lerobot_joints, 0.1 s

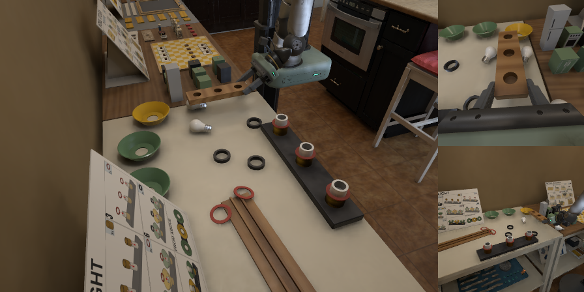R joints 7 17 -20 143 -99 44 -24, 313 -316 913, -1 -83 -56, -100 1 0, 60. Torso joints 454. Base. Camera 1167 -658 1424, -73 21 -65, 30 95 -3
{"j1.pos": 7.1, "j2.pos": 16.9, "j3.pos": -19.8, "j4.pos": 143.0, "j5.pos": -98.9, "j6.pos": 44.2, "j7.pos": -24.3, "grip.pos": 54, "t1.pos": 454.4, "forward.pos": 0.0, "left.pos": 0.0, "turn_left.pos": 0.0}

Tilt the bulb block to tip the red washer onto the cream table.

{"j1.pos": 6.9, "j2.pos": 17.1, "j3.pos": -19.8, "j4.pos": 142.9, "j5.pos": -98.8, "j6.pos": 44.5, "j7.pos": -24.1, "grip.pos": 42, "t1.pos": 454.4, "forward.pos": 32.0, "left.pos": 0.0, "turn_left.pos": 0.0}
